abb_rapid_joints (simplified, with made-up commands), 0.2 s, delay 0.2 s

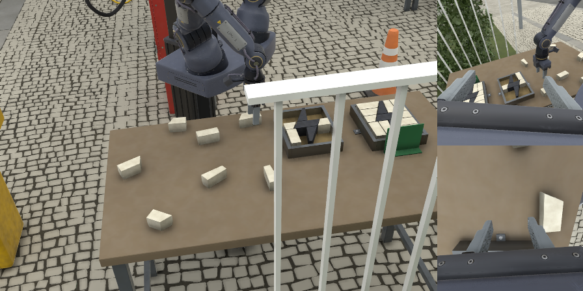R joints 25 31 19 125 -56 39 -9, 355 -258 95, -3 -4 -100, -76 65 0, 56. L joints 17 -23 -3 132 60 67 57, 318 143 433, 48 -83 -28, -88 -43 -22, 110. Torso joints 568. Base. Camera 1172 -1388 1052, -52 60 -61, 79 61 -7
T_ROB_R: MoveAbsJ [24.9,30.5,19.2,124.6,-56.3,39.3,-9.0], v10, fine, tool0;
T_ROB_R: g_MoveTo 55.9;
T_ROB_L: MoveAbsJ [16.7,-23.4,-3.3,132.2,59.6,67.1,56.7], v10, fine, tool0;
T_ROB_L: g_MoveTo 110.0;
Set_torso [568.3];
Set_base [0.0,0.0,0.0];

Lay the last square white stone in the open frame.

T_ROB_R: MoveAbsJ [26.8,25.7,11.8,132.5,-63.5,44.6,-9.9], v300, fine, tool0;
Set_base [0.1,0.0,0.0];
